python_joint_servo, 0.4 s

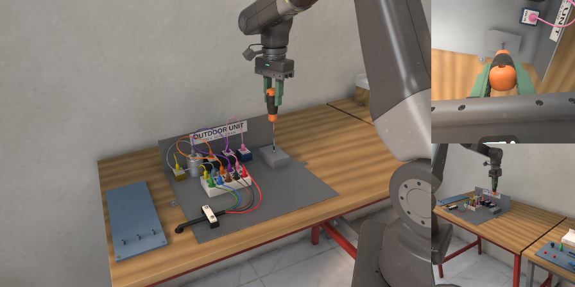R joints 39 38 73 3 70 -102, 450 -383 991, 3 4 -100, 88 -47 1, 31. Torso joints 438. Base. Camera 168 496 1333, 43 -78 -46, -89 -44 -10
arm.servo_j([0.675, 0.656, 1.268, 0.050, 1.218, -1.778])
arm.gripper.move(0.031)
torso.move(0.438)
base.move(0.000, 0.000, 0.000)

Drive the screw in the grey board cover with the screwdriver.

arm.servo_j([0.674, 0.667, 1.276, 0.047, 1.202, -1.975])
arm.gripper.move(0.022)
